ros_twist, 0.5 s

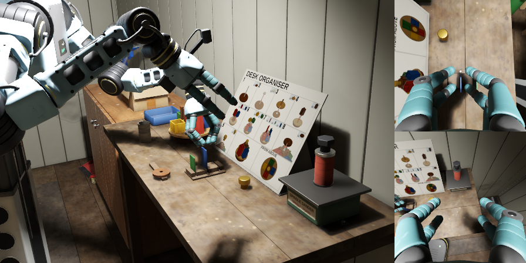R 472 -359 329, 68 10 -73, 15 -99 0, 69, tips 19 -42 131, 19 43 131, -19 42 131, -19 -42 131. L 493 -25 112, 11 -41 -91, -97 -25 0, 17, tips 18 16 131, 19 -17 131, -19 -16 131, -19 16 131. Base. Camera 319 -1172 567, 12 93 -34, 99 -15 -5

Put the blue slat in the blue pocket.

right_twist: {linear: {x: 0.000, y: 0.000, z: 0.000}, angular: {x: 0.00, y: 0.00, z: 0.00}}
right_gripper: {position: 0.069}
right_thumb: {thumb_x: 0.000, thumb_y: 0.000, thumb_z: 0.000}
right_index: {index_x: 0.000, index_y: 0.000, index_z: 0.000}
right_middle: {middle_x: 0.000, middle_y: 0.000, middle_z: 0.000}
right_ring: {ring_x: 0.000, ring_y: 0.000, ring_z: 0.000}
left_twist: {linear: {x: 0.001, y: -0.002, z: -0.043}, angular: {x: -0.01, y: -0.01, z: 0.02}}
left_gripper: {position: 0.000}
left_thumb: {thumb_x: 0.000, thumb_y: -0.019, thumb_z: 0.000}
left_index: {index_x: 0.000, index_y: 0.022, index_z: 0.000}
left_middle: {middle_x: 0.000, middle_y: 0.018, middle_z: 0.000}
left_ring: {ring_x: 0.000, ring_y: -0.018, ring_z: 0.000}
cmd_vel: {linear: {x: 0.000, y: 0.000}, angular: {z: 0.000}}
